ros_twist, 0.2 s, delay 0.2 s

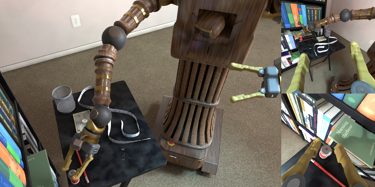R 753 -353 285, 74 -26 -62, -32 -95 0, 36. L 420 93 522, 8 -97 -23, -91 -16 39, 100. Camera 1014 -31 1020, -66 -21 -72, -30 95 1

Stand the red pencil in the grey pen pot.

right_twist: {linear: {x: -0.024, y: -0.011, z: 0.090}, angular: {x: 0.01, y: 0.00, z: -0.20}}
right_gripper: {position: 0.060}
left_twist: {linear: {x: 0.000, y: 0.000, z: 0.000}, angular: {x: 0.00, y: 0.00, z: 0.00}}
left_gripper: {position: 0.100}
